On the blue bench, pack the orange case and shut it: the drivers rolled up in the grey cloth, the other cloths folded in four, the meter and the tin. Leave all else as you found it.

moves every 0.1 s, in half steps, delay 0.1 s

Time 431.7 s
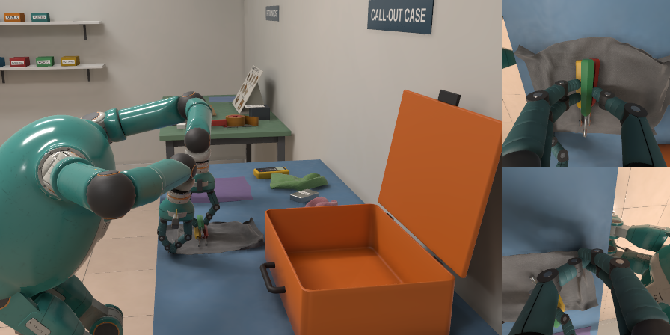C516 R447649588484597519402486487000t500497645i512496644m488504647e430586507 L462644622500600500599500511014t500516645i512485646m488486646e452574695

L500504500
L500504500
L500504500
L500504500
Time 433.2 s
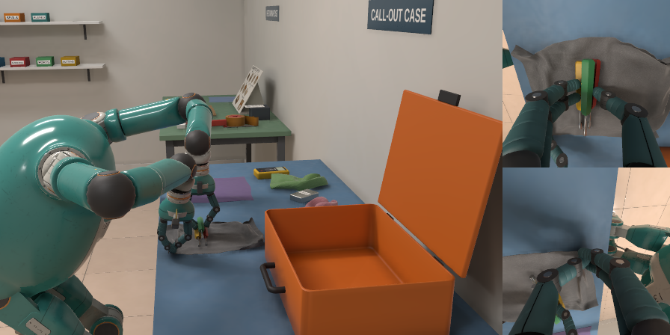C516 R447649588484597519402486487000t500497645i512496644m488504647e430586507 L462646622500600500599500511017t500518646i512484646m488484647e452574695

Lt500505500i500495500m500494500
Li500495500
hold
Lm500498500
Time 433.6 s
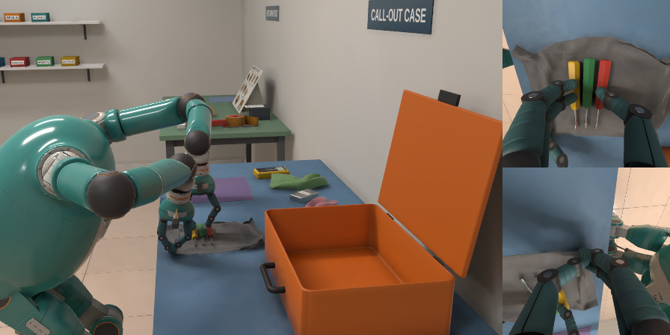C516 R447649588484597519402486487000t500497645i512496644m488504647e430586507 L462646622500600500599500511027t500523646i512479646m488479647e452574695

hold
hold
hold
hold
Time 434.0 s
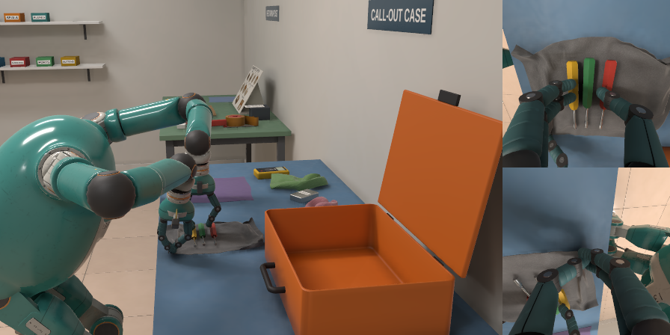C516 R447649588484597519402486487000t500497645i512496644m488504647e430586507 L462646622500600500599500511030t500524646i512477646m488477647e452574695

L500498500
L500496500
L500494500
hold
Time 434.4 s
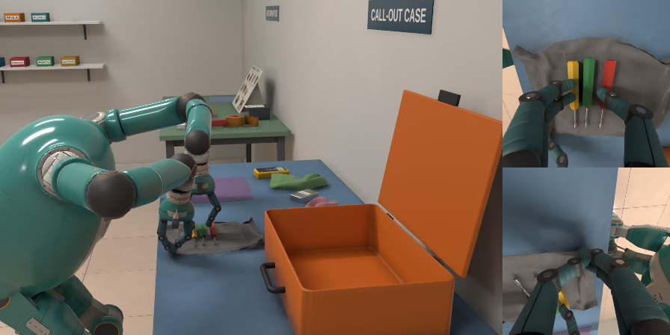C516 R447649588484597519402486487000t500497645i512496644m488504647e430586507 L462645622500600500599500511030t500524646i512477646m488477647e452574695

L500498500
hold
hold
L500492500
L500482502
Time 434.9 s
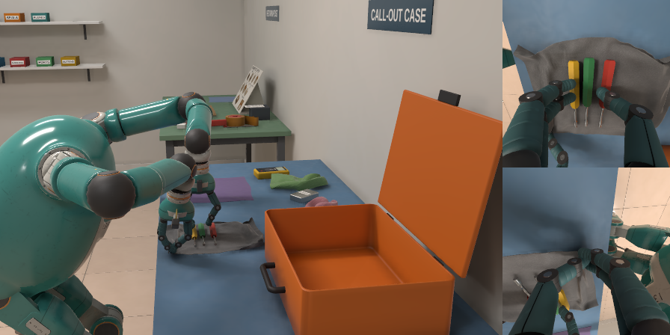C516 R447649588484597519402486487000t500497645i512496644m488504647e430586507 L462645622500600500599500511030t500524646i512477646m488477647e452574695

L498478502
L498478502498498500500
L498478502
L494480504
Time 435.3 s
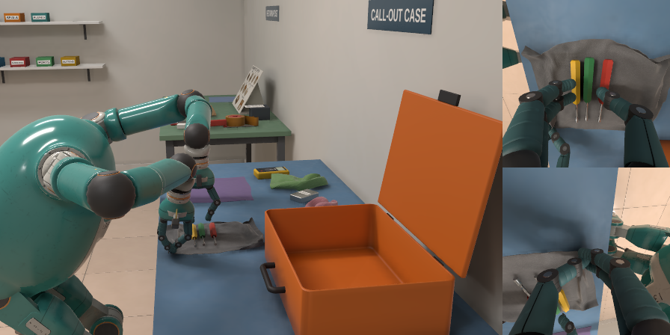C516 R447649588484597519402486487000t500497645i512496644m488504647e430586507 L462640622500600500599500512030t500524646i512477646m488477647e452572696

L465486516
L434490528502498500500
L420494533
L422496531500498500500e488474527
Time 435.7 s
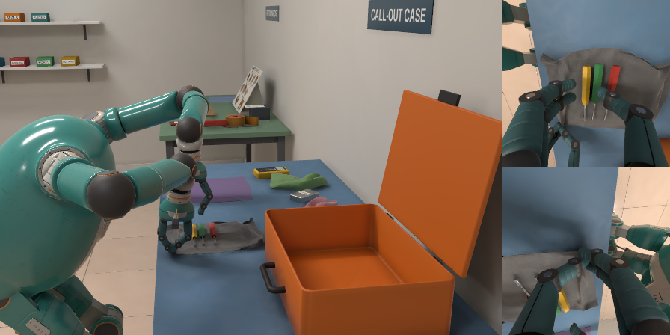C516 R447649588484597519402486487000t500497645i512496644m488504647e430586507 L454637626500600500599500513030t500524646i512477646m488477647e450568700

L453496519e491480515
L486498507e498496506
hold
hold
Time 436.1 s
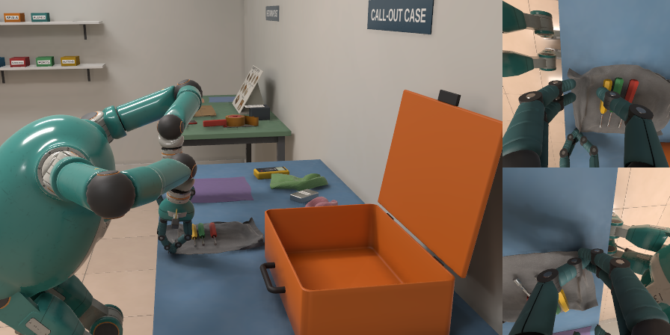C516 R447649588484597519402486487000t500497645i512496644m488504647e430586507 L443636630501600500599499514030t500524646i512477646m488477647e449565704

hold
L506500496t500504500i500496501m500496500
L512500495t500513500i500488501m500488500
L514502495t500520500i500480500m500480500
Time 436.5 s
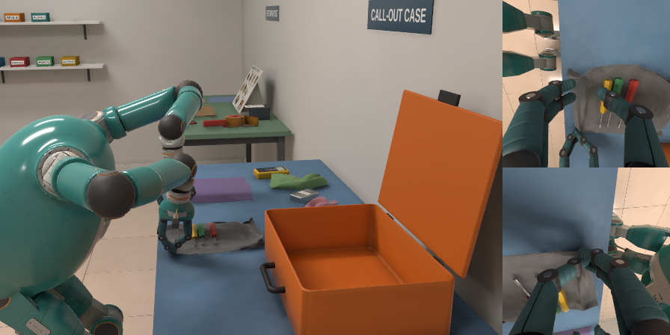C516 R447649588484597519402486487000t500497645i512496644m488504647e430586507 L444636630500600500599500514031t500525646i512476646m488476647e449565704

L516500495t500525500i500475500m500475500
L516500495t500520500i500479500m500479500
L516500495
L516500495i500494499
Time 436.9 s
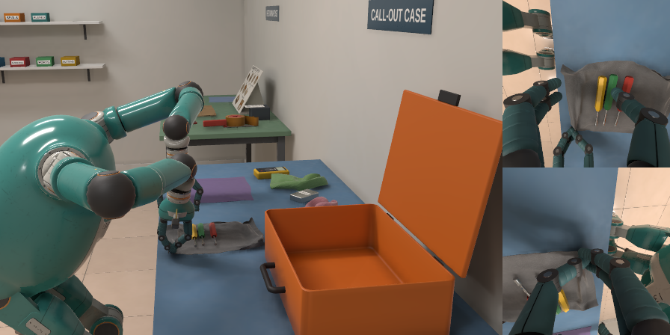C516 R447649588484597519402486487000t500497645i512496644m488504647e430586507 L447636629500600500599500514080t500549646i512452647m488452647e449566703

L514500495
L514500493
L516500493
L516500495
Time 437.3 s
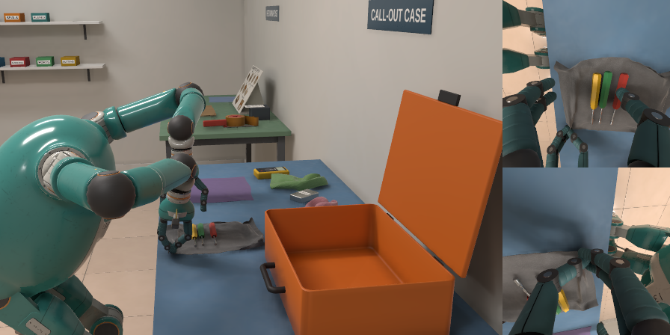C516 R447649588484597519402486487000t500497645i512496644m488504647e430586507 L451636627500600500599500514091t500554646i512446646m488447647e450567701

L514500495
L514502493
L514506493
L514508493
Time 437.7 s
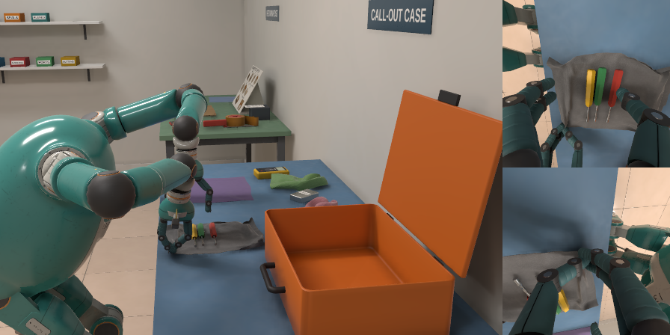C516 R447649588484597519402486487000t500497645i512496644m488504647e430586507 L454637626500600500599500514091t500554646i512446646m488447647e450568700

L512508493
L512508493
L514508493
L514508493
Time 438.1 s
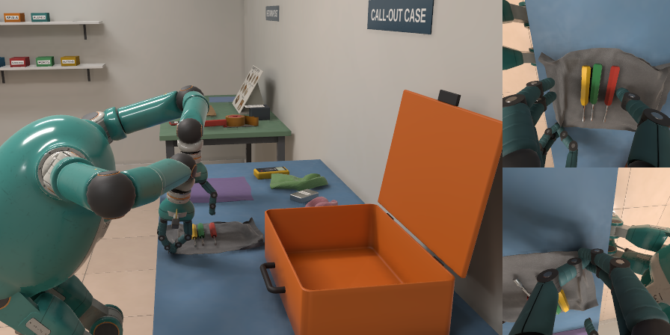C516 R447649588484597519402486487000t500497645i512496644m488504647e430586507 L457638624500600500599500514091t500554646i512446646m488447647e451569698

L514508493
L513508491
L513508491
L512506493
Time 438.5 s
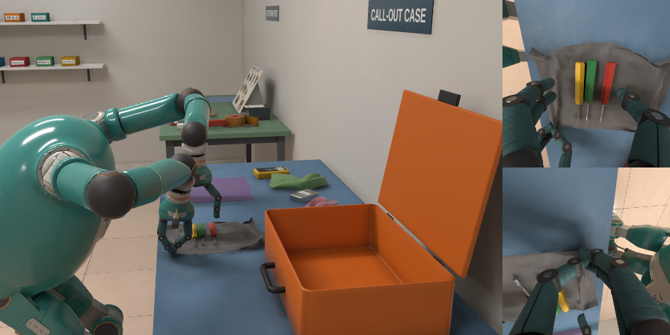C516 R447649588484597519402486487000t500497645i512496644m488504647e430586507 L460640623500600500599500514091t500554646i512446646m488447647e451571696

L512506493
L508510496
L504514498
L500514500
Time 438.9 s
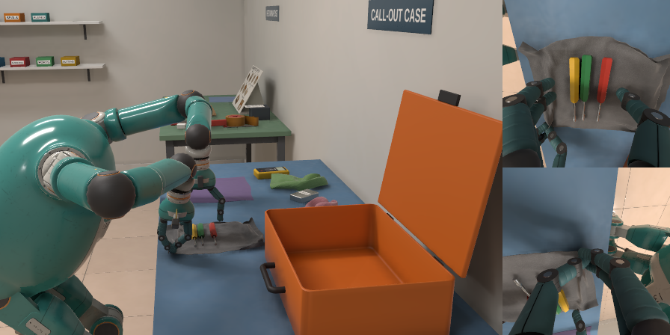C516 R447649588484597519402486487000t500497645i512496644m488504647e430586507 L463642621500600500599500514091t500554646i512446646m488447647e452572695

L500516500
L500516500
L500514500
L500514500
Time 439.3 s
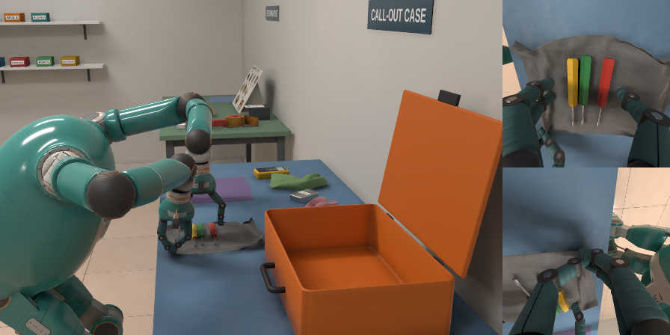C516 R447649588484597519402486487000t500497645i512496644m488504647e430586507 L463645621500600500599500514091t500554646i512446646m488447647e452574694

L500514500
L500514500
L500514500
hold
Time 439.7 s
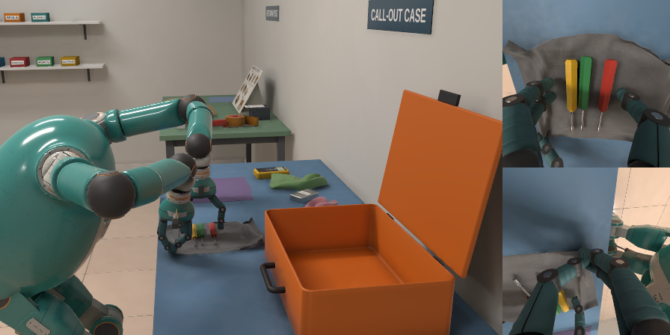C516 R447649588484597519402486487000t500497645i512496644m488504647e430586507 L463648621500600500599500514091t500554646i512446646m488447647e453576694

L500502500
hold
hold
Lt500493499i500506500m500505499
Lt500487499i500513500m500511499
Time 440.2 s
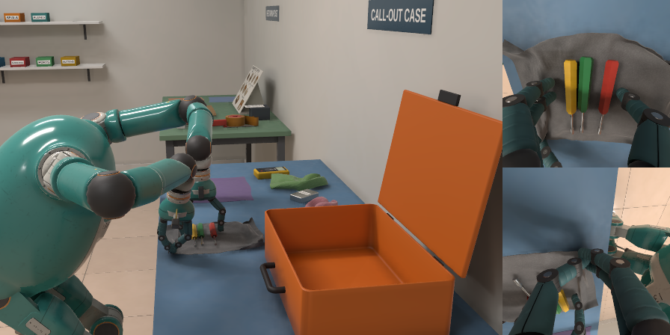C516 R447649588484597519402486487000t500497645i512496644m488504647e430586507 L463649621500600500599500514091t500554646i512446646m488447647e453577694

Lm500511500
Lt500493500i500512500m500512500
Lt500496500i500505500m500506500
Lt500497500i500504500m500505500
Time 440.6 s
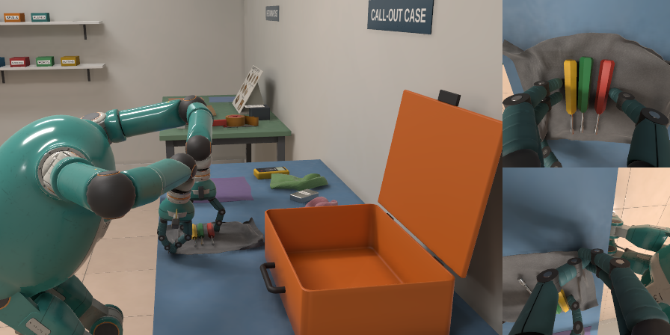C516 R447649588484597519402486487000t500497645i512496644m488504647e430586507 L463649621500600500599500514067t500543645i512459646m488458647e453577694

Lt500503500i500503500m500504500
Lt500499500i500506500m500506500
Lt500499500i500501500m500501500
Lt500495500i500502500m500501500
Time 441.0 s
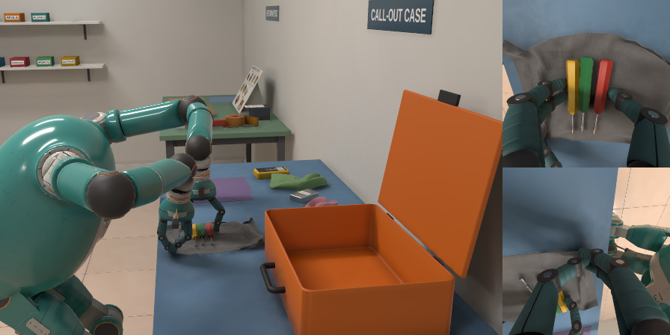C516 R447649588484597519402486487000t500497645i512496644m488504647e430586507 L463649621500600500599500514062t500542645i512463646m488464646e453577694

Lt500497500i500498500m500498500
L498502500
hold
L498500500
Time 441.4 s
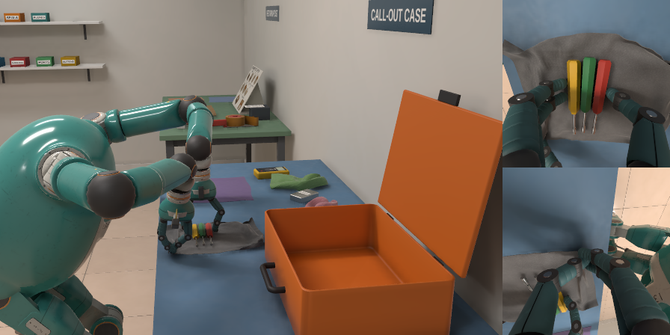C516 R447649588484597519402486487000t500497645i512496644m488504647e430586507 L462649621500600500599500514058t500539645i512464646m488464646e453577694

hold
hold
hold
hold
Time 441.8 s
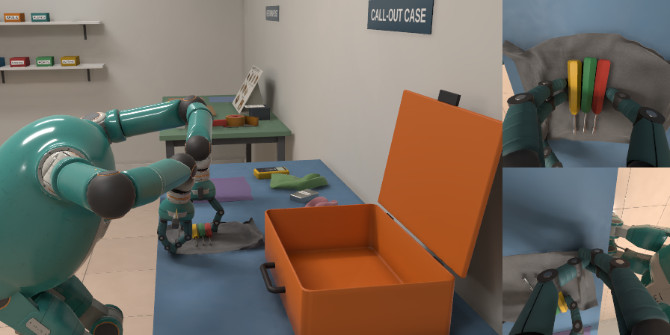C516 R447649588484597519402486487000t500497645i512496644m488504647e430586507 L462649621500600500599500514058t500538645i512463646m488463646e453577694

L498500500
hold
hold
hold
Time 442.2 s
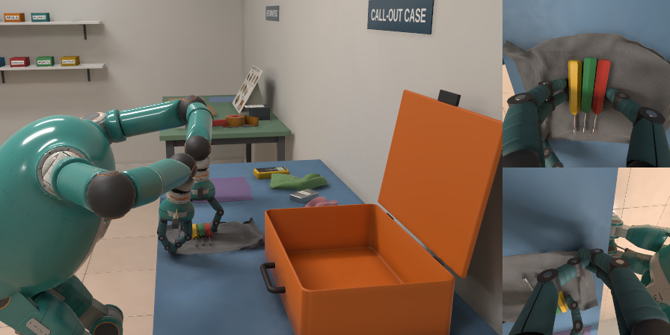C516 R447649588484597519402486487000t500497645i512496644m488504647e430586507 L462649621500600500599500514058t500538645i512463646m488463646e453577694

hold
hold
L498496500t500502500i500497500m500497500
L498490500
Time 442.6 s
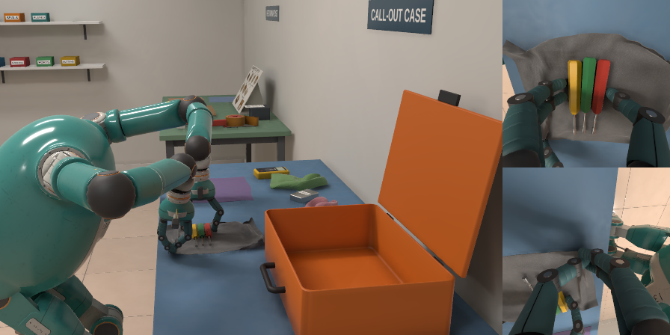C516 R447649588484597519402486487000t500497645i512496644m488504647e430586507 L462649621500600500599500514058t500538645i512463646m488463646e453576694

L500482500i500498500m500498500
L500474500
L496468500
L492470502
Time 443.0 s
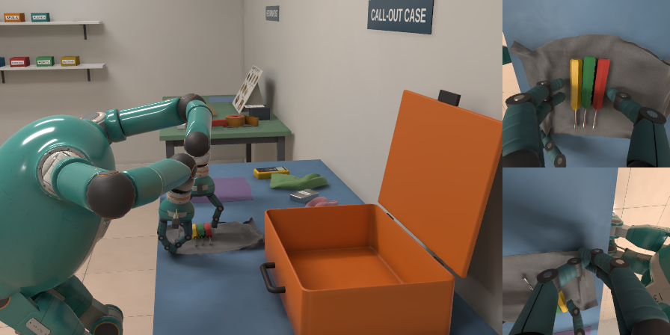C516 R447649588484597519402486487000t500497645i512496644m488504647e430586507 L462646621500600500599500514062t500540645i512461646m488461646e452575694

L494482502
hold
L500500500
hold
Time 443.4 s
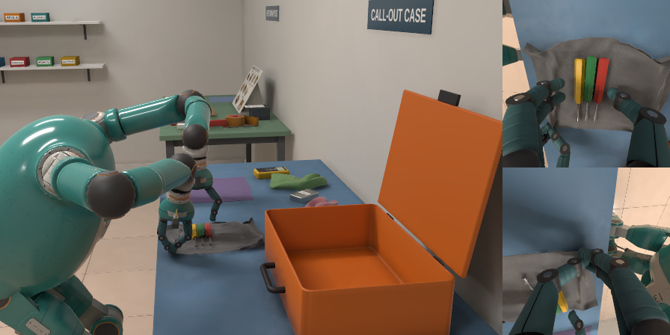C516 R447649588484597519402486487000t500497645i512496644m488504647e430586507 L461641621500600500599500514062t500540645i512461646m488461646e452572695

L498500500t500497500i500503500m500503500
L486498503t500488500i500512500m500512500
L474496506500502502500
L469494510t500488500i500512500m500512500
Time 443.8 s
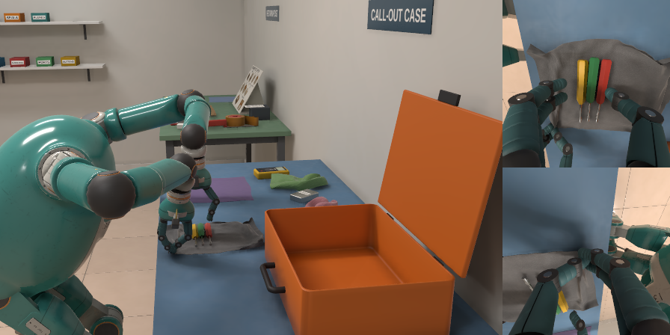C516 R447649588484597519402486487000t500497645i512496644m488504647e430586507 L458641622500600500599500513050t500534645i512467647m488467647e452572695

L467494510t500498500i500502500m500502500
L467496508t500496499i500503499m500503499
L467496508t500499500i500501500m500501500e496486506
L467496510t500496500i500503500m500503500
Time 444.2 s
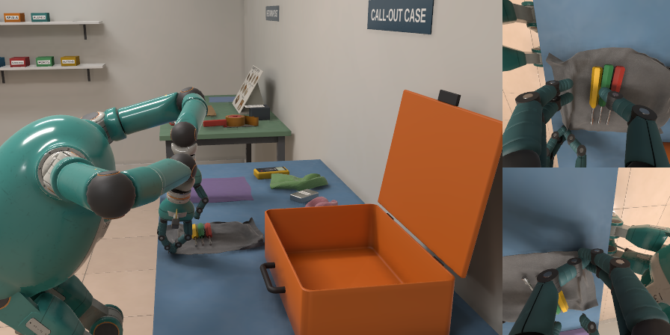C516 R447649588484597519402486487000t500497645i512496644m488504647e430586507 L451640624500600500599500513036t500527645i512473646m488473646e451570698

L467496510t500496500i500503500m500503500
L471502508t500500501i500500501m500500501
L474506506t500497500i500503500m500503500
L476510505t500501500i500501500m500501500
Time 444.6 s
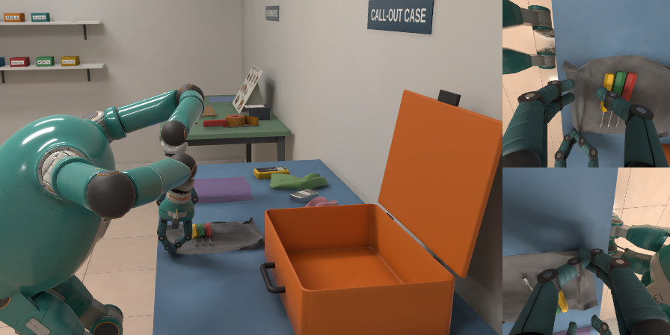C516 R447649588484597519402486487000t500497645i512496644m488504647e430586507 L445640626500600500599500513032t500524645i512475647m488475647e450568699

L476510505
L476510507t500501500
L478510507
L486512503
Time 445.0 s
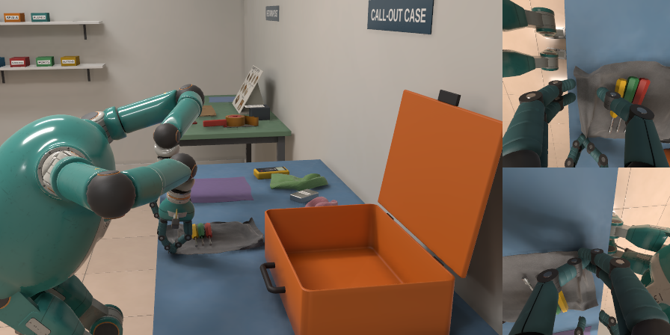C516 R447649588484597519402486487000t500497645i512496644m488504647e430586507 L439642627499600500599501513030t500524645i512477646m488477646e450568700

L494514500
L500514500
L500514500
L500514500
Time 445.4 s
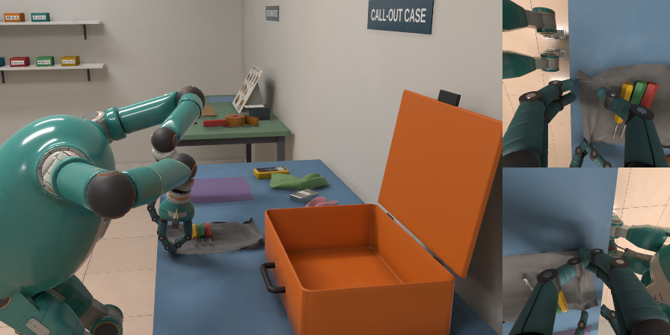C516 R447649588484597519402486487000t500497645i512496644m488504647e430586507 L438645627499600500599501513030t500524645i512477646m488477646e451570699

L500514500
hold
hold
hold
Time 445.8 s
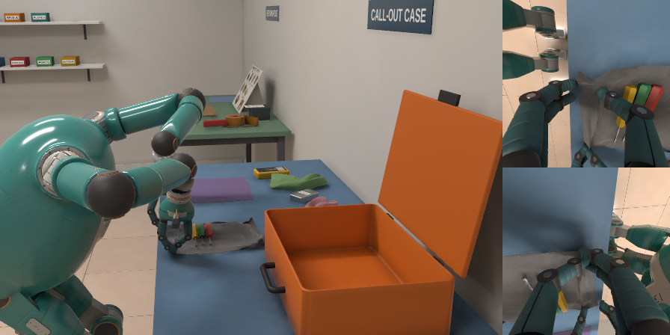C516 R447649588484597519402486487000t500497645i512496644m488504647e430586507 L438647627499600500599501513030t500524645i512477646m488477646e451571699

L502506500
L502510500
L502512500500498498500
L500510498
L500506498
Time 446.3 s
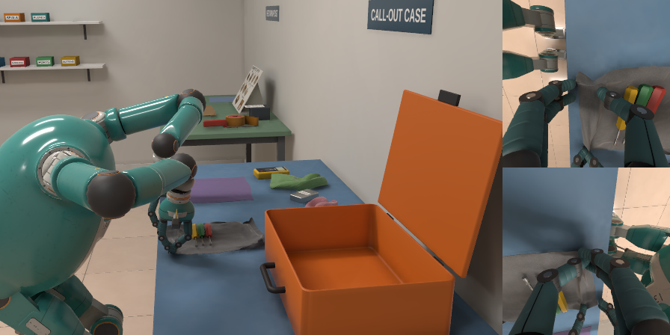C516 R447649588484597519402486487000t500497645i512496644m488504647e430586507 L438649627500600500599500513030t500524645i512477646m488477646e451572699

L500502500
hold
hold
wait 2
L500502500
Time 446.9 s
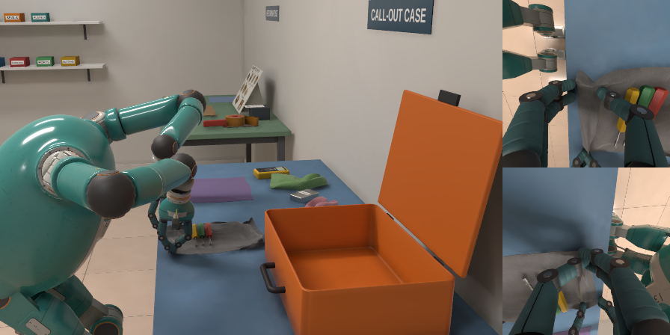C516 R447649588484597519402486487000t500497645i512496644m488504647e430586507 L438650627500600500599500514030t500524645i512477646m488477646e452572699

L500504500
L500506500
hold
L500504500
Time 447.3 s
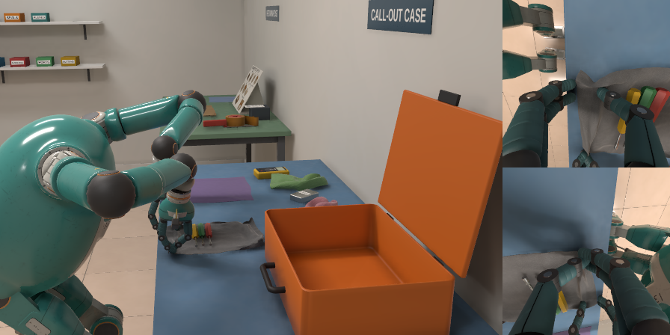C516 R447649588484597519402486487000t500497645i512496644m488504647e430586507 L438651627500600500599500514030t500524645i512477646m488477646e452573698

L500504500
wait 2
L502504500t500495500i500504500m500504500
hold
L504504500m500504500
L506504500t500496500i500504500m500504500
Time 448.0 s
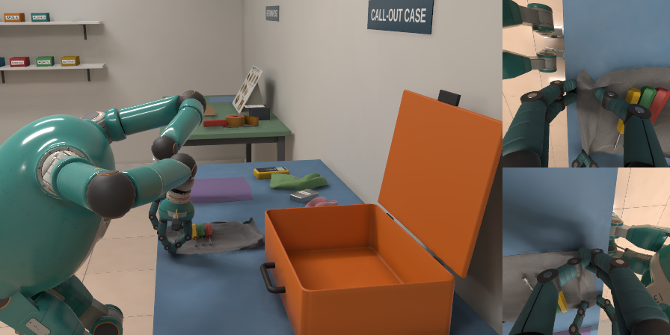C516 R447649588484597519402486487000t500497645i512496644m488504647e430586507 L438651627500600500599500514023t500520645i512479646m488480646e452573698

L506504502t500496500i500504500m500504500
L506504502t500496500m500504500
Lt500496500i500504500m500504500
L504506502t500496500i500504500m500504500
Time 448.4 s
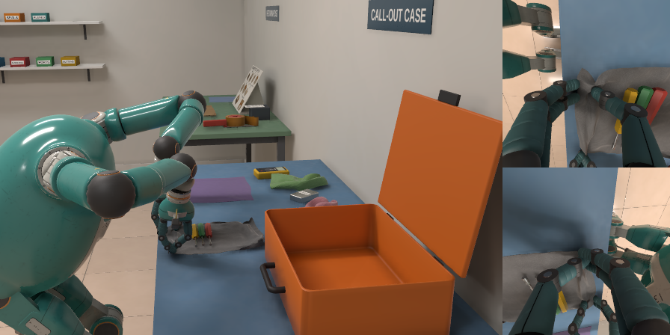C516 R447649588484597519402486487000t500497645i512496644m488504647e430586507 L440651627500600500599500514015t500515645i512483646m488484646e452573699

L506504502m500504501
L506504502t500497501i500504501m500504501
L506506502t500497501i500504501m500504501
L506506502t500496500i500504500m500505500
